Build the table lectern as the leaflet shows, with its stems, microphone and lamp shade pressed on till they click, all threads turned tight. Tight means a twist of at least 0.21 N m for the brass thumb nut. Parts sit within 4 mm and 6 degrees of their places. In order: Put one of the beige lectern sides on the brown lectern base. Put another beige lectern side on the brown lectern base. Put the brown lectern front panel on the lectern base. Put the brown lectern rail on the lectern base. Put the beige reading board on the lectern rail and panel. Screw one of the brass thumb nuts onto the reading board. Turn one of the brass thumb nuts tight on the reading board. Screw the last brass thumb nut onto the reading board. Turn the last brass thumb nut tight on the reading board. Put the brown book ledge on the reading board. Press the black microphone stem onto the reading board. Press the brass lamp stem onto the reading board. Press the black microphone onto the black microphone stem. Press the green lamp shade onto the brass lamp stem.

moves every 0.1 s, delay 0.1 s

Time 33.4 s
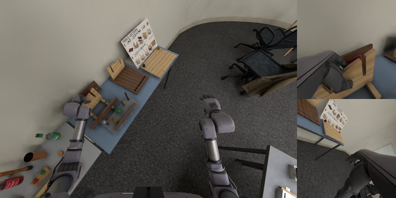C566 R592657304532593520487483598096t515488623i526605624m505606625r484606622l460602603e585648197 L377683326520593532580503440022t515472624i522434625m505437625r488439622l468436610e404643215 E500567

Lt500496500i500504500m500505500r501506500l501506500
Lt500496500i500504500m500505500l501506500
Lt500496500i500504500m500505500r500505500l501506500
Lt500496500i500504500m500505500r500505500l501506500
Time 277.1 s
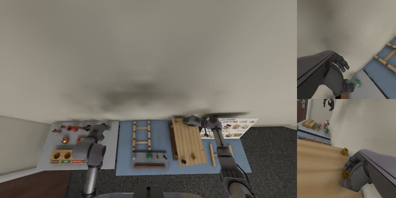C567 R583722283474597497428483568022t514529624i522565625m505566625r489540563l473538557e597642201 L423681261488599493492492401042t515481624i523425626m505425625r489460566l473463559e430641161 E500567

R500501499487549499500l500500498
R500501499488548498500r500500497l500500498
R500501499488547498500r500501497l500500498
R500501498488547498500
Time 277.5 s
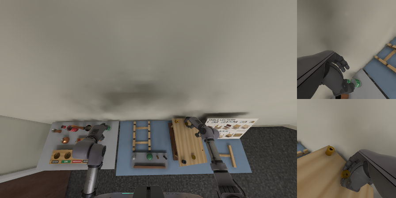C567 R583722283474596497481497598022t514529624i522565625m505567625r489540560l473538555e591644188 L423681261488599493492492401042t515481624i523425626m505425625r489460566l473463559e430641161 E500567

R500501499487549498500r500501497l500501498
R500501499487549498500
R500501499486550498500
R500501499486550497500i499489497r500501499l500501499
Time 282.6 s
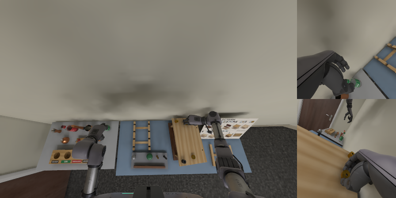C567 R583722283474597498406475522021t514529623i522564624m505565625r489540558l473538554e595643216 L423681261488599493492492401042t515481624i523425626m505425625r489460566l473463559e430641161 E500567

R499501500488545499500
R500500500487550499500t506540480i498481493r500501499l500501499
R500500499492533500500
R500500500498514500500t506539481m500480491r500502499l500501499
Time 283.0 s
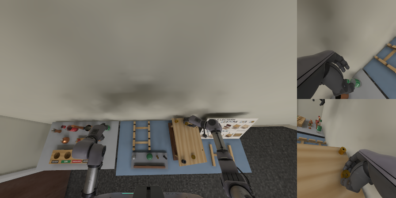C567 R583722283474597497438486577021t513529623i522564624m505566625r488542556l472539551e597643196 L423681261488599493492492401042t515481624i523425626m505425625r489460566l473463559e430641161 E500567

Rt508538481i499482493
Rt508538482
R501500500499502499500t508537483i499483494
R501501500495516499500
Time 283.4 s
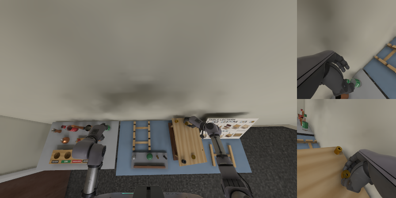C567 R583722283474597498443486581021t513529623i522564624m505566625r488543556l472540551e596643195 L423681261488599493492492401042t515481624i523425626m505425625r489460566l473463559e431641161 E500567

R501501501492528499500
R501500501495522499500
hold
R501500501500502500500
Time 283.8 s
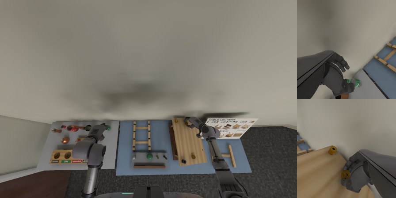C567 R583722283474597498466493594021t513529623i522564625m505566625r488543556l472540551e593644190 L423681261488599493492492401042t515481624i523425626m505425625r489460566l473463559e431641161 E500567

Rt508536483m500481491
hold
R501501500499503499500
R501501500495516499500
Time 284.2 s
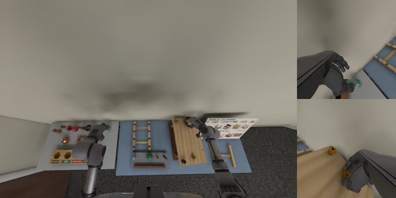C567 R583722283474597499467492594021t513529623i522564625m505566625r488543556l472540551e592644189 L423681261488599493492492401042t515481624i523425626m505425625r489460566l473463559e431641161 E500567

R501501500492528499500
R501500500494522499500
hold
hold
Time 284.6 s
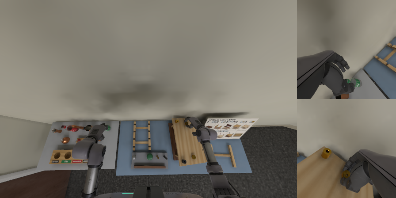C567 R582722283474596498495500600019t515530623i522562624m505566625r488543556l472540551e585646185 L423681261488599493492492401042t515481624i523425626m505425625r489460566l473463559e431641161 E500567

hold
R503501500495517499500
R503501500492530499500
R503501499494522499500
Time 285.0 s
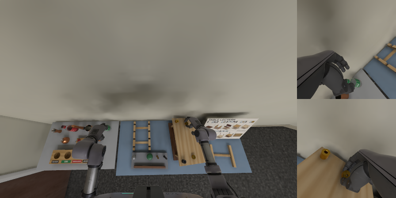C567 R582722283474596498504503600019t515530623i522562624m505566625r488543556l472540551e582647185 L423681261488599493492492401042t515481624i523425626m505425625r489460566l473463559e431641161 E500567

R504501499497509499500i499487495m500479490
hold
hold
Rt506527489i499491496m500483493
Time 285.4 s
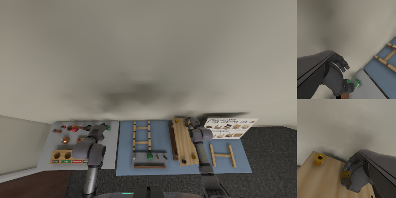C567 R582722284474596499524508597020t513530623i522561624m505567625r488543556l472540551e577649184 L423681261488599493492492401042t515481624i523425626m505425625r489460566l473463559e431641161 E500567

Rt502510497i500497499m500494498
R504502498t500499500i500501500m500501500
hold
Ri500501500m500501500
Rt501500500
Rt500498500i500502500m500503500
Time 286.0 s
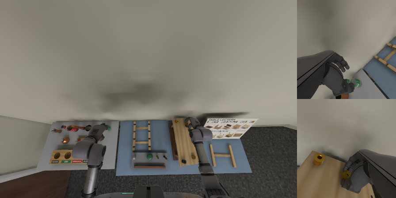C567 R582722284474597499524508597025t513527623i522564624m505569625r488543556l472540551e577649184 L423681261488599493492492401042t515481624i523425626m505425625r489460566l473463559e431641161 E500567

Rt500493500i501506500m500506500r500499503l500499502
Rt501491500i501509500m500507500r500497506l500499504
Rt501494501i501510501r500497506l500499505
Rt501498501i500505501r500498506l500499505
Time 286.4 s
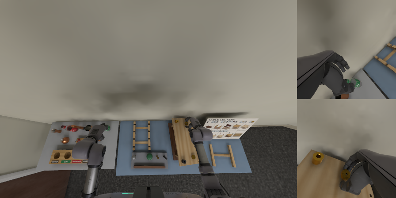C567 R583722283474597498524508597038t514520624i523572625m505574625r488541560l473539553e577649184 L423681261488599493492492401042t515481624i523425626m505425625r489460566l473463559e430641161 E500567

Ri500500501m500502500r500500505l500499504
R500500500500499500500t501501500m500500501r500500504l500499504
R500500500501496500500m500498500
R500500499502492500500m500497500
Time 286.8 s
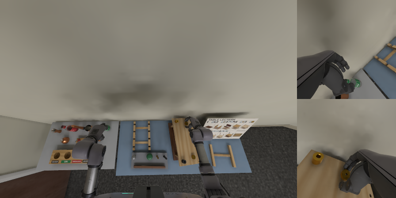C567 R583722283474597498523508597041t515520624i523574626m505576626r489540565l473538559e577648184 L423681261488599493492492401042t515481624i523425626m505425625r489460566l473463559e430641161 E500567

R500500499503487500500i500499499
R500500500505483501500
R500500501506478501500
R500500500506476500500i500501500
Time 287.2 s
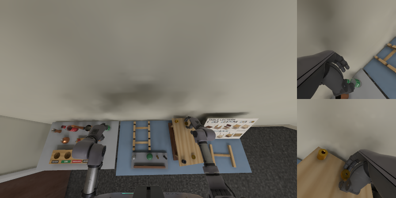C567 R583722283474597499502502600038t515520624i523573625m505574625r489540566l473538560e582647184 L423681261488599493492492401042t515481624i523425626m505425625r489460566l473463559e430641161 E500567

R500500500504484500500
hold
R500500500
hold
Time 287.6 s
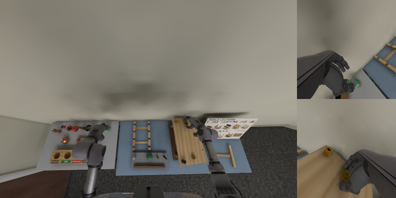C567 R583722283475597498483497599039t515520624i523574625m505574625r489540566l473538560e588645187 L423681261488599493492492401042t515481624i523425626m505425625r489460566l473463559e430641161 E500567

Rt500501500i500499500m500498500
R501500500500500501500t500505500i500496500m500495500
R502500500t500508500i499492500m500492500
R502499501t500510500i499490500m500490500
Rt500504500i499494500m500495500
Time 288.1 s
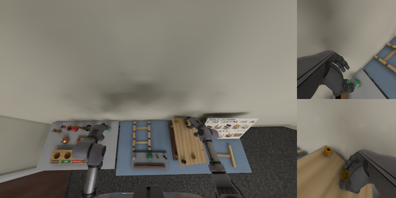C567 R584722283474597498483497599028t515526624i522569625m505568625r489540566l473538560e589645187 L423681261488599493492492401042t515481624i523425626m505425625r489460566l473463559e431641161 E500567

R500500500t500499500i500499500m500499500
Rt502517494i499492497m500492496r500500499l500500499
Rt504535485i499483494m500484492r500500497l500500497
Rt506546475i498476490m500477488
R501500500499503500500t506544477r500500497
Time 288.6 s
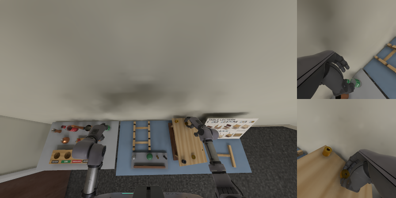C567 R584722283474597498483497599021t515529623i522566625m505565625r489540564l473538558e589645187 L423681261488599493492492401042t515481624i523425626m505425625r489460566l473463559e431641161 E500567

R500500500496515500500i498475490m500477488r500500497l500500498
R500500500493526499500l500500498
R501500500495521499500i498476491m500477489r500500497l500500498
R502500500t511541479i498479492m500478489r500501497l500500498
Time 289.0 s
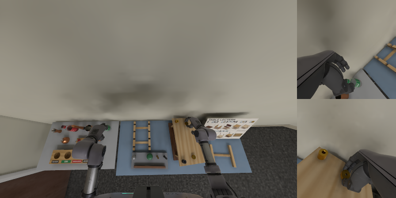C567 R583722283474596499509504600020t509529623i522564625m505565625r489540560l473538555e582647184 L423681261488599493492492401042t515481624i523425626m505425625r489460566l473463559e431641161 E500567

R502500499499502500500t513539481i498481493m500479490l500501498
Rt513536484i499483494m500481492r500501497l500501498
Rt513534485i499484494m500482492r500501498l500501498
R502500499500501499500t512532487i499485495m500483493l500501498
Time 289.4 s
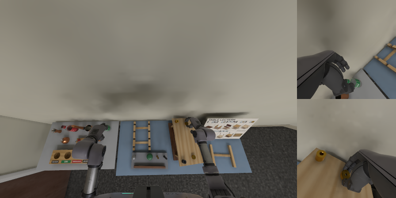C567 R583722283473596499510504599021t511529624i522565625m505565625r488541557l473539553e582647184 L423681261488599493492492401042t515481624i523425626m505425625r489460566l473463559e431641161 E500567

R501500499498507499500t512531487r500501499
R500500500496512500500t510530488m500485494r500501499l500501499
R499500500497509500500
R499500500499504500500
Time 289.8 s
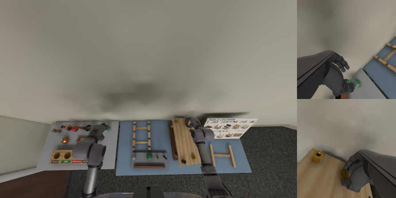C567 R584722283474597498521507598020t512530624i522566625m505563625r488543556l472540551e579648184 L423681261488599493492492401042t515481624i523425626m505425625r489460566l473463559e430641161 E500567

hold
hold
Rt506516495i499491497m500493497 L502503488497499499500
R500499500t501500500i500499500m500499500 L504506474494499498500
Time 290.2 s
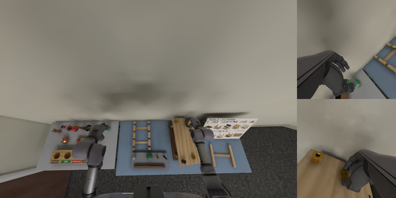C567 R584722283474597498521507597020t512530624i522566625m505563625r488543556l472540551e578648184 L423681261488599493493492401042t515481624i523425626m505425625r489460566l473463559e430641161 E500567

R501496500t500499500i500501500m500501500 L506508463491498498500
R501493500i500501500 L508510457489497497500
R503488500t501500500i500501500m500500499 L510513450487497497500
R504485500t501500500i500501500m500500499 L509514446486497497500
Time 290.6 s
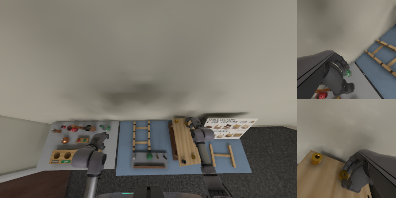C567 R584720283474597498522508597024t512528624i522568625m505565625r488543556l472540551e580647183 L427686240493597476496476403042t515481624i523425626m505425625r489460566l473463559e436633148 E500567

R506482500t501495500i500505500m500505500r500499502l500499501 L510514445485496496500
R506480500t501492500i501508500m500509500r500499505l500499504 L511512445485496496500
R506479500t502491500i501508500m500509500r500497506 L510510449487496497500
R505480501t502495500i500504500m500506500r500498506l500499505 L509508454489497498500
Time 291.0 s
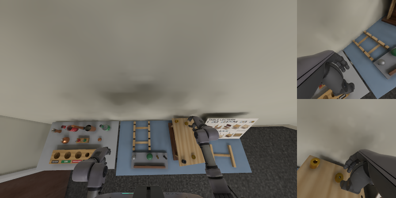C567 R587711283474597498522508597038t513521624i523575625m505572625r488541560l473539554e586645181 L431691216500590457500457410042t515481624i523425626m505425625r489460566l473463559e442623137 E500567

R503488500r500499505l500499504 L507507463491497498500
Ri500499500r500500504l500499504 L505505472493498499500
L503503484495499499500
R500500501
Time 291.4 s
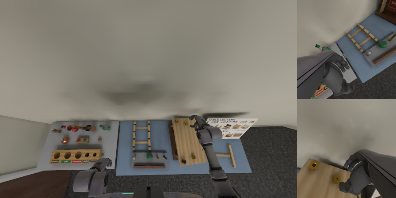C567 R588708283474597498522508597042t515519624i523576625m505575625r489540565l473538558e588644180 L433693204503585448501448415042t515481624i523425626m505425625r489460566l473463559e446617133 E500567

hold
hold
hold
hold
L499500500
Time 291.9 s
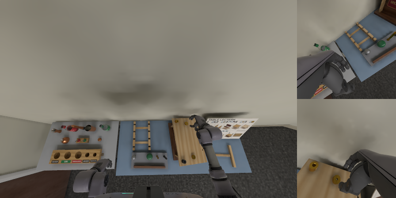C567 R588708283474597498522508597042t515519624i523576625m505575625r489540566l473538559e588644181 L434693204503585447501447415042t515481624i523425626m505425625r489460566l473463559e446617133 E500567

hold
hold
hold
B500501499
B500505492
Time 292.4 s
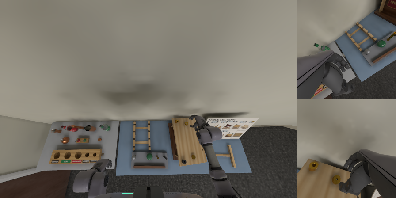C567 R588708283474597498522508597042t515519624i523576625m505575625r489540566l473538559e588644180 L433693204503585447501447415042t515481624i523425626m505425625r489460566l473463559e445617133 E500567

B501512480
B501520465
B502528451
B503534440
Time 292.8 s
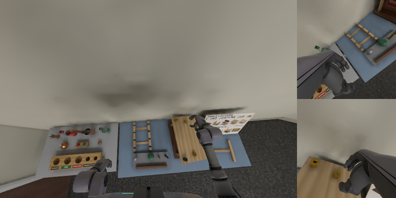C567 R588708284474597499524508597042t515519624i523576625m505575625r489540566l473538559e587644183 L432693208502585447499447415042t515481624i523425626m505425625r489460566l473463559e444617136 E500567

R499500500 B505539432
B505542428
B505543425
B505541427
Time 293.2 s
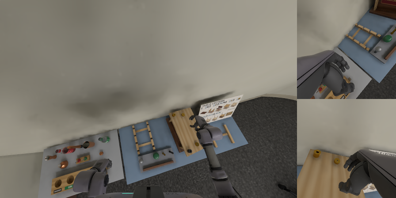C567 R589706280474596500528508596042t515519624i523576625m505575625r489540566l473538559e583641177 L430691210500585447496447416042t515481624i523425626m505425625r489460566l473463559e437615139 E500567

B505539431
B504534441
B503528451
B502521463
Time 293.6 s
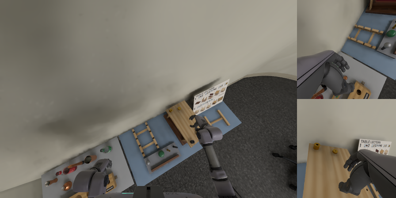C566 R588706285474596499524508597042t515519624i523576625m505575625r489540566l473538559e589642184 L432691209502585447499447415042t515481624i523425626m505425625r489460566l473463559e445615137 E500567

B501513477
hold
hold
L501500500
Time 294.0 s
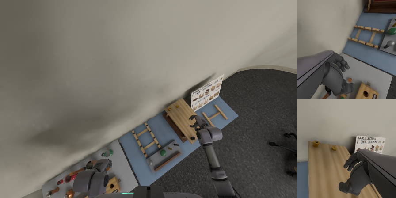C567 R591706286474597498522508597042t515519624i523576625m505575625r489540566l473538559e592641183 L437691205504585447502447415042t515481624i523425626m505425625r489460566l473463559e449615134 E500567

hold
hold
hold
R494493490499496500500t500501500i500498500m500499500
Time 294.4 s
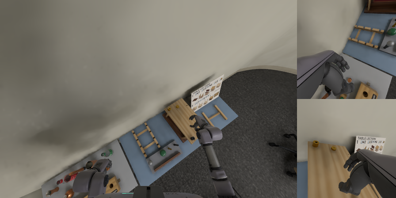C567 R591706286474597498522508597042t515519624i523576625m505575625r489540566l473538559e592641183 L437691205504585447502447415042t515481624i523425626m505425625r489460566l473463559e449614134 E500567

R488486478497492501500t500500501i500499500m500500501
R482486467496488502500t501512498i500494499m500495499r500500499l500500499
R477489460496485503500t500501500i500499500m500499500r500500501l500500501
R472495452497482504500t500501500m500499500
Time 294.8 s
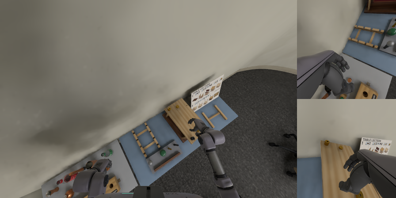C567 R585701275473596491508512599034t515524624i523572625m505573625r489540565l473538559e595638176 L437691205504585447502447415042t515481624i523425626m505425625r489460566l473463559e449614134 E500567

R470502447498481504500t501514497i499492499m500492498r500500499l500500499
R470510446499482504500t500499500i500499500m500499500r500501500l500499500
R469517447500484505500t501506499i500496499m500496499r500500499l500500499
R470524448501485505500t499492502i500504501m500503502r500500501l500500501
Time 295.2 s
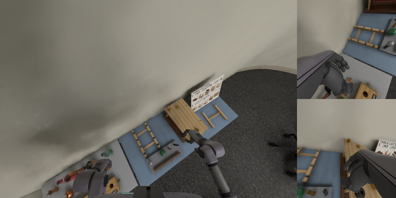C567 R571704250472594481479513597027t515527623i522569625m505569624r489540565l473537559e593629159 L437691205503585447502447415042t515481624i523425626m505425625r489460566l473463559e449614134 E500567

R472529449502487505500m500502501
R474533452503489504500
R474537453503490503500
R475540457504491503500t500499500
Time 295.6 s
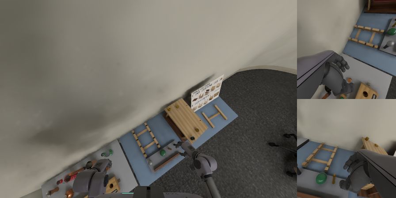C567 R561715231471593480463509593033t515523624i523571626m505571625r489540566l473538560e584627151 L437691205503585447502447415042t515481624i523425626m505425625r489460566l473463559e449614134 E500567

R477542459504492502500
R481541464504493501500
R483539470503495501500
R488534477503496501500
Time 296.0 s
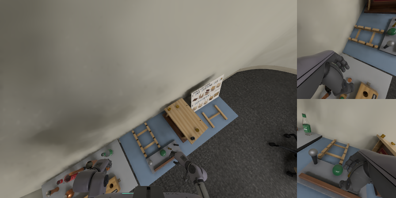C567 R551733215470594482453502588034t515523624i523572626m505571625r489540566l473538560e574628148 L437691205503585447502447415042t515481624i523425626m505425625r489460566l473463559e449614134 E500567

R492526484502497500500
R496515491
hold
hold
